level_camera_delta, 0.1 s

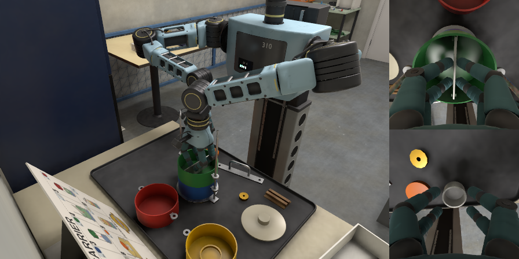R 15 576 850, 0 100 0, -62 0 78, 40, tips 19 -28 131, 19 28 131, -19 29 131, -19 -28 131. L 9 523 622, 0 100 1, -70 -1 71, 4, tips 19 11 130, 19 -9 129, -19 -10 130, -19 10 130. Base. Camera 629, 0 55 84, 100 0 0

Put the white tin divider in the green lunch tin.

R500500500500500500501t500500500i500501500m500501500r500499500 L500500500500500500505t500502501i500496501m500496501r500503501 B500500500
